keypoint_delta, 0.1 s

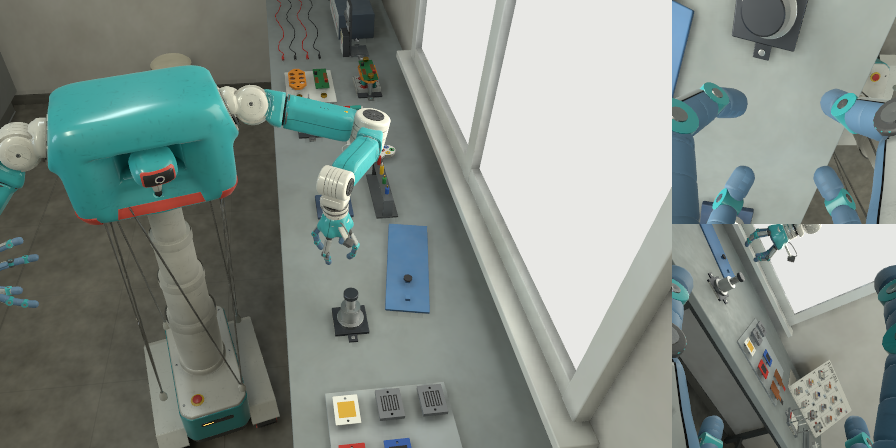R -633 888 796, 97 7 23, 24 -33 -91, 126, tips 0 -73 123, 72 0 123, 0 72 123, -72 0 123. L 3 1028 1002, 0 100 0, -42 0 -91, 62, tips 0 38 123, 38 0 123, 0 -37 123, -38 0 123. Base. Camera 1240, 0 68 73, 100 0 0

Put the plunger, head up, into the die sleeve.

done
